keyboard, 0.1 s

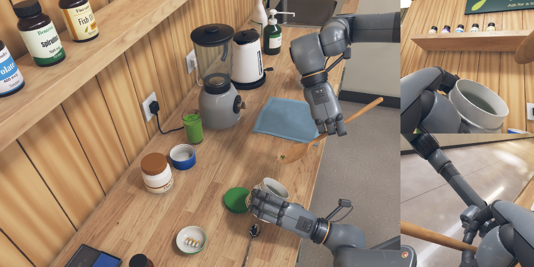R 287 574 633, 32 95 5, -8 8 -99, 0, tips 17 34 107, 25 54 109, 6 45 63, -14 42 56. L 98 716 539, -63 26 73, 63 72 29, 86, tips 17 11 122, 28 -92 126, 6 -93 126, -17 -91 121. Camera 1721, -7 65 76, 99 11 0

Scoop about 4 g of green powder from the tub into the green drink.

R> d4 f4 s2 q2 L> x15
